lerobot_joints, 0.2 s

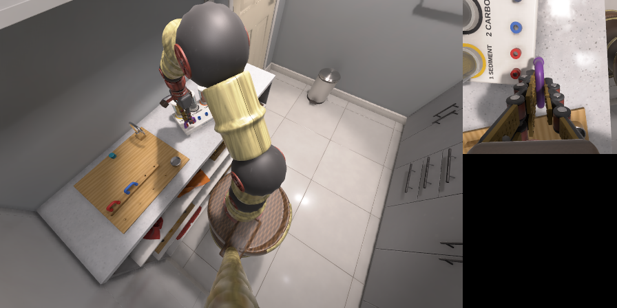R joints 23 0 32 99 1 50 78, 486 -186 133, -1 2 -100, -98 20 1, 10. Torso joints 174. Base. Camera 10 137 795, 25 -38 -89, -83 -55 0
{"j1.pos": 22.6, "j2.pos": -0.5, "j3.pos": 32.0, "j4.pos": 98.8, "j5.pos": 0.9, "j6.pos": 50.4, "j7.pos": 78.4, "grip.pos": 7, "t1.pos": 173.7, "forward.pos": 0.0, "left.pos": 0.0, "turn_left.pos": 0.0}

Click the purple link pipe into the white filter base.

{"j1.pos": 28.6, "j2.pos": 2.2, "j3.pos": 31.0, "j4.pos": 95.7, "j5.pos": 0.1, "j6.pos": 51.8, "j7.pos": 75.0, "grip.pos": 0, "t1.pos": 173.7, "forward.pos": 0.0, "left.pos": -0.1, "turn_left.pos": 0.0}
